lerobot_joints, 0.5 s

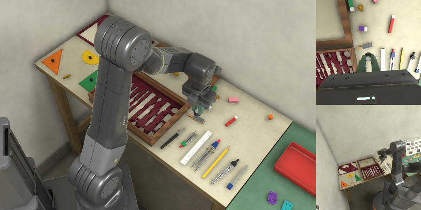R joints -37 29 98 -1 50 3, 449 210 92, 6 2 -100, 57 -82 1, 14. Torso joints 370. Base. Camera 109 -518 1148, 16 59 -79, 97 -25 0
{"j1.pos": -37.2, "j2.pos": 28.9, "j3.pos": 98.0, "j4.pos": -1.1, "j5.pos": 49.7, "j6.pos": 2.8, "grip.pos": 13, "t1.pos": 370.1, "forward.pos": 0.0, "left.pos": 0.0, "turn_left.pos": 0.0}

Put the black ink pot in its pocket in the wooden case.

{"j1.pos": -49.4, "j2.pos": 28.5, "j3.pos": 101.6, "j4.pos": -2.3, "j5.pos": 44.7, "j6.pos": 16.1, "grip.pos": 0, "t1.pos": 370.1, "forward.pos": -0.2, "left.pos": 0.0, "turn_left.pos": 0.0}
